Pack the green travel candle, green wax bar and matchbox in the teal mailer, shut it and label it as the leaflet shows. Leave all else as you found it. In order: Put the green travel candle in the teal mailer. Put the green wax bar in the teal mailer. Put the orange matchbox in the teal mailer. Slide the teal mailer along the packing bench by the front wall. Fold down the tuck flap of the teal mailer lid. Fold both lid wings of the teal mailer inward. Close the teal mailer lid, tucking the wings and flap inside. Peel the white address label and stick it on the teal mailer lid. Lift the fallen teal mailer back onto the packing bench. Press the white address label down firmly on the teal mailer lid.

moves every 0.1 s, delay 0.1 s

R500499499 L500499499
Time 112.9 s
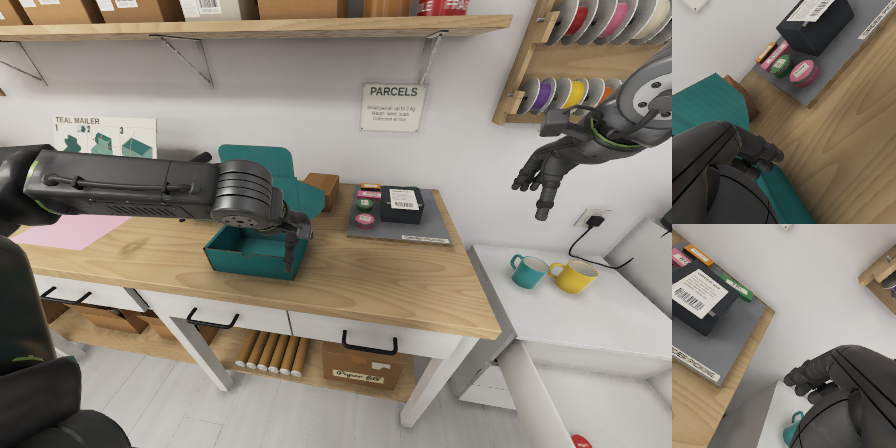C536 R582547330500600500529500596080t513490603i518589604m503590605r489590602l476588586e610510240 L483579333500600500471500404081t513510603i518411604m503410605r489410602l476412586e401528296 E517536

R500497499 L500497499
R500490499e500491501 L500490499e501491501
R500480499e500482501 L500480499e501481500
R500471498e499474501 L500471499e500473500
R500466498e499471501 L500466498e500471500
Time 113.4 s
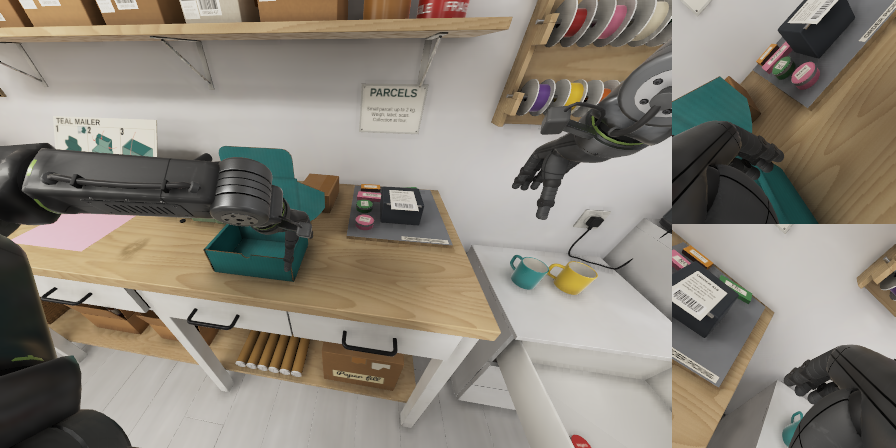C537 R582546330500600500529500596080t513490603i518589604m503590605r489590602l476588586e610510240 L483578333500600500471500404081t513510603i518411604m503410605r489410602l476412586e401528296 E517536

R500467498e499470501 L500467499e500471500
R500471499e500471501 L500471499e501471501
R500479499e501475501 L500479499e501474502
hold
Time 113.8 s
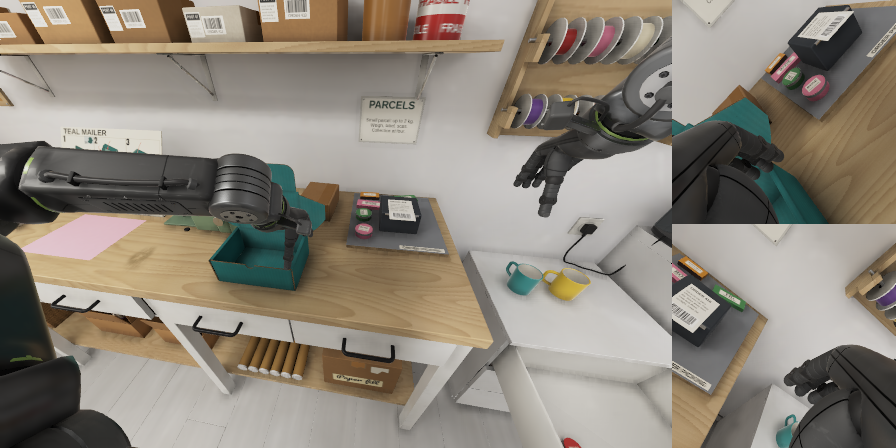C536 R582545330500600500529500596080t513490603i518589604m503590605r489590602l476588586e610509240 L483577333500600500471500404081t513510603i518411604m503410605r489410602l476412586e401527296 E517536

hold
hold
hold
hold
B501499505
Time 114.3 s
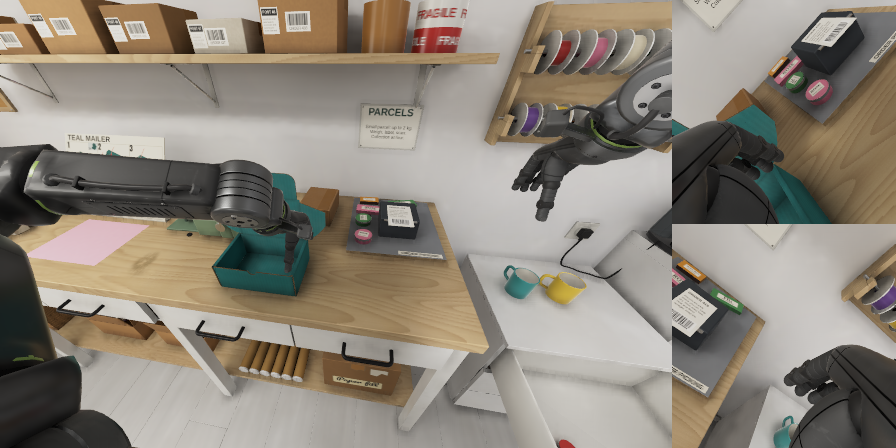C536 R582547330500600500529500596080t513490603i518589604m503590605r489590602l476588586e610510240 L483579333500600500471500404081t513510603i518411604m503410605r489410602l476412586e401528296 E517536

B502497513
B503495524
B504492535
B505490545
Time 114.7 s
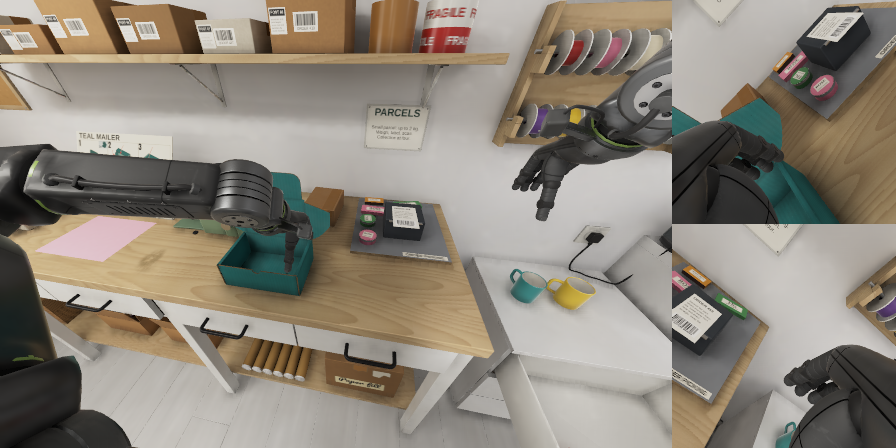C536 R582546330500600500529500596080t513490603i518589604m503590605r489590602l476588586e610510242 L483579333500600500471500404081t513510603i518411604m503410605r489410602l476412586e401528295 E517536

B507488554
B508487562
B509485569
B510484574
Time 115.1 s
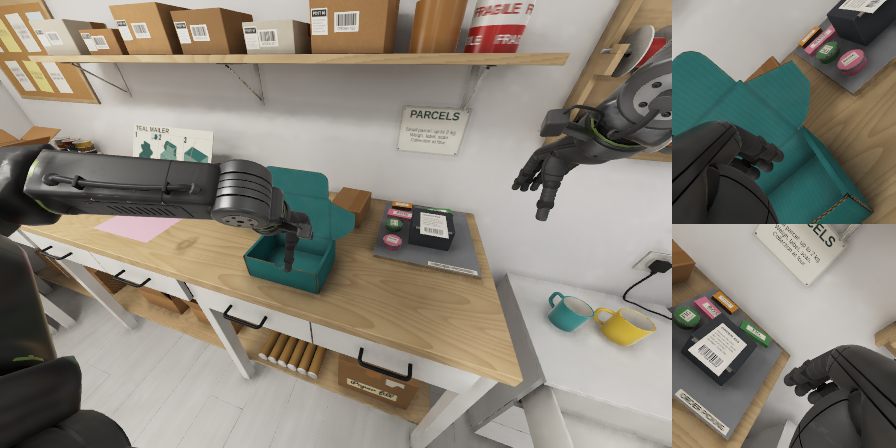C536 R582546330500600500529500596080t513490603i518589604m503590605r489590602l476588586e610510240 L483579333500600500471500404081t513510603i518411604m503410605r489410602l476412586e401528296 E517536

B511483579
B511483582
B511483584
R499499499 B511482583
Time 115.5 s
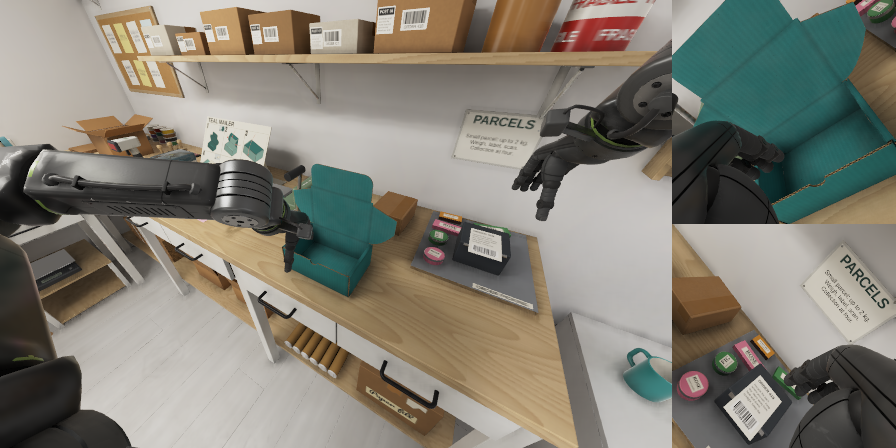C536 R582547330500600500529500596080t513490603i518589604m503590605r489590602l476588586e610510244 L483579333500600500471500404081t513510603i518411604m503410605r489410602l476412586e400528293 E517536

B511482582
B511483579
B511484575
B509486569
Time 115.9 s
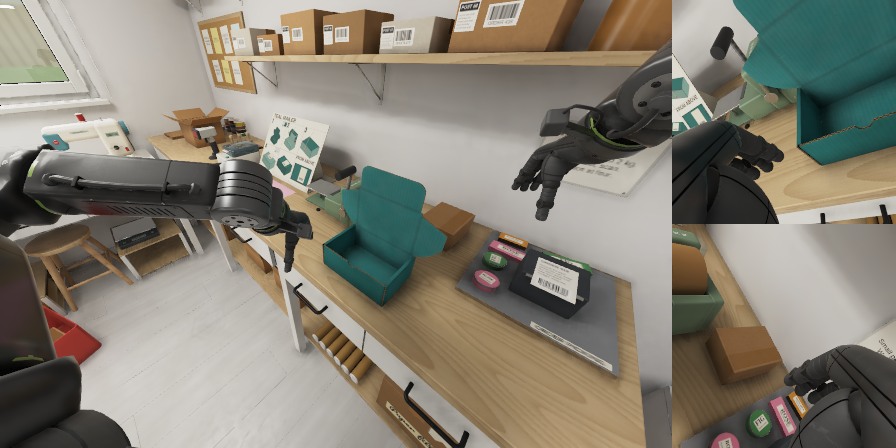C536 R582546330500600500529500596080t513490603i518589604m503590605r489590602l476588586e610510240 L483579333500600500471500404081t513510603i518411604m503410605r489410602l476412586e401528296 E517536

B508487562
B507488554
B506490545
B504493535
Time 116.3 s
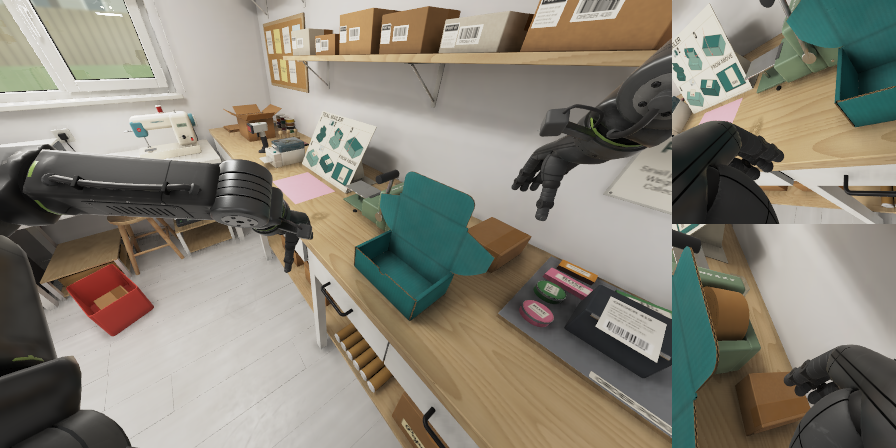C536 R582546330500600500529500596080t513490603i518589604m503590605r489590602l476588586e610510240 L483579333500600500471500404081t513510603i518411604m503410605r489410602l476412586e402528296 E517536

B503495525
B502497514
hold
hold
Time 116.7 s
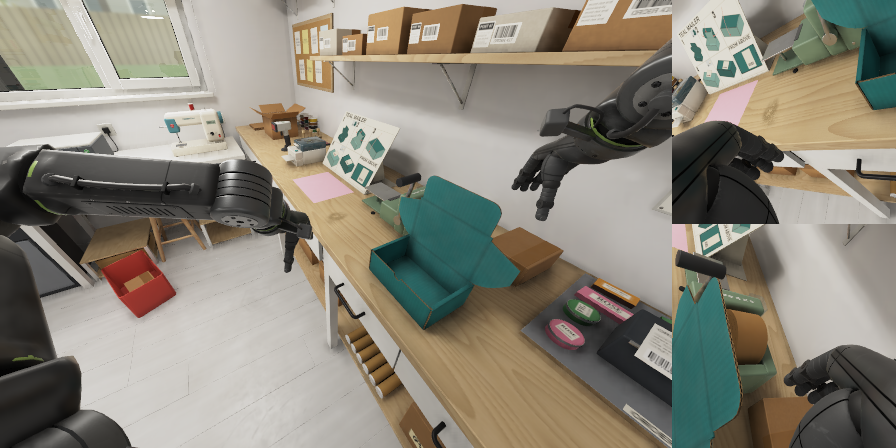C536 R582546330500600500529500596080t513490603i518589604m503590605r489590602l476588586e610510240 L483579333500600500471500404081t513510603i518411604m503410605r489410602l476412586e401528296 E517536

hold
E493501
E471503
E438505
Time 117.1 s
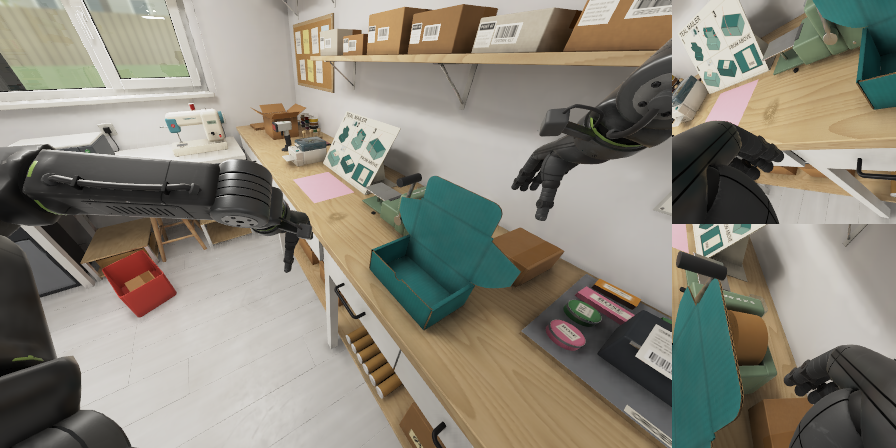C536 R581546330500600500529500596080t513490603i518589604m503590605r489590602l476588586e610510241 L483579333500600500471500404081t513510603i518411604m503410605r489410602l476412586e401528295 E517536

E405508
E384510
E379511
E394510
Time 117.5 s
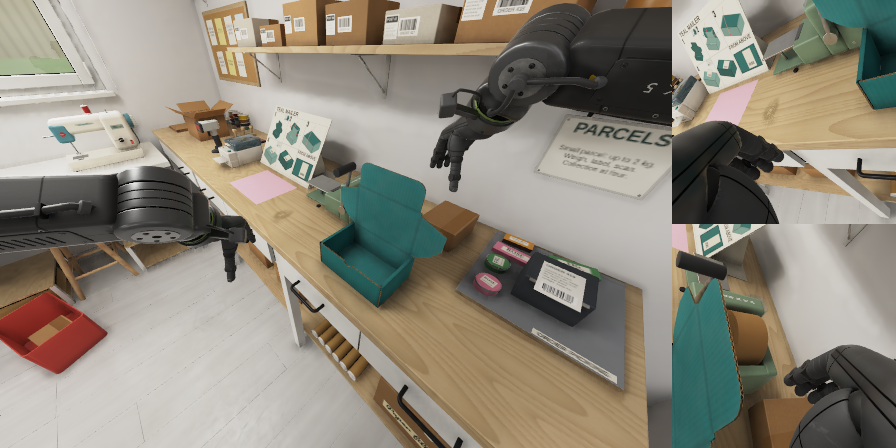C538 R545546350500600500497500600080t513490603i518589604m503590605r489590602l476588586e600509274 L450578322500600500503500400081t513510603i518411604m503410605r489410602l476412586e385527260 E499538

E425507
hold
hold
hold
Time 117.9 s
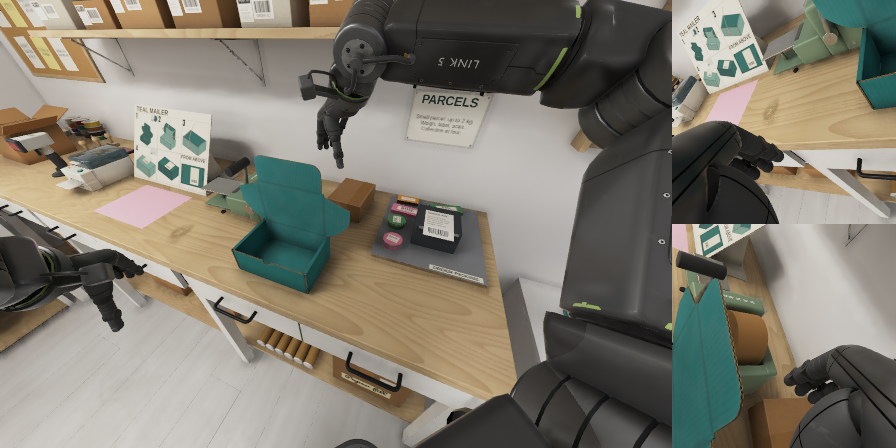C540 R499545358500600500462500593080t513490603i518589604m503590605r489590602l476588586e578509306 L420577298500600500538500407081t513510603i518411604m503410605r489410602l476412586e381526218 E478540

hold
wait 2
R502500500
R507505503500503500500t500505501i500495501m500495500r500495500l500497502
R513511507500506500500
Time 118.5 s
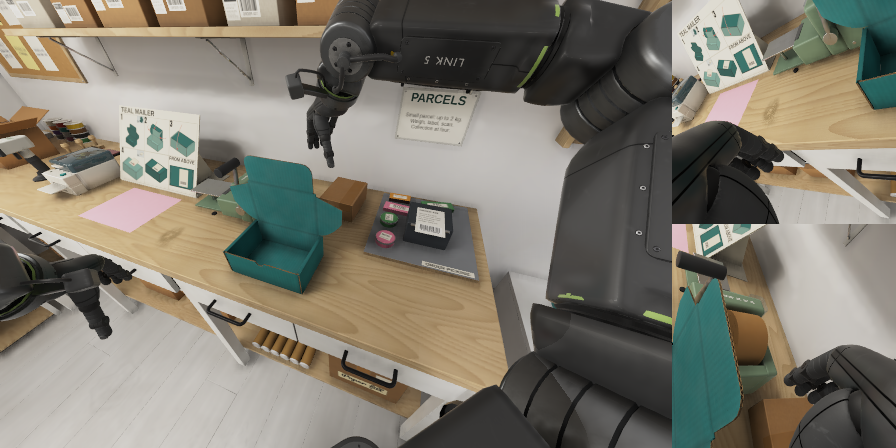C540 R495545357500600500459500591080t513490603i518589604m503590605r489590602l476588586e575508309 L418577295500600500541500409081t513510603i518411604m503410605r489410602l476412586e381526213 E476540

R522519512500509500500i500494501m500495500r500495500l500497502
R529526517500512500500t500505500i500495500m500495500r500495500l500496502
R537533522500516500500t500504501i500499500m500499500l500496502
R543539525500519500500t500515502i500494501m500497500
